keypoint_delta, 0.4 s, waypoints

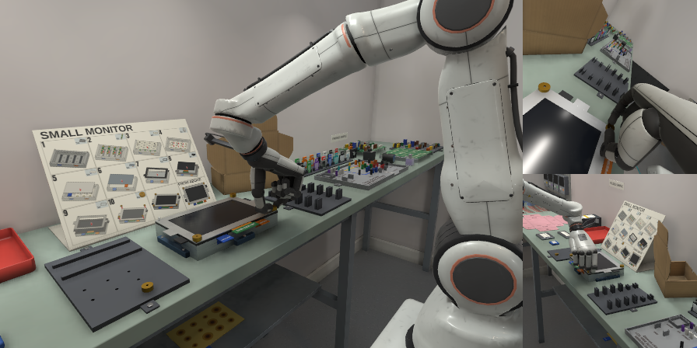R 29 300 769, 3 100 4, 72 -5 70, 1, tips 24 50 153, 26 82 156, 9 63 91, -14 60 81, -31 59 74. Base. Camera 339, 0 25 97, 100 2 0

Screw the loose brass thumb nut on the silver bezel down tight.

R497501501503499506506500481t505525487i506474483m500501498r499501499l499501498 B500500500
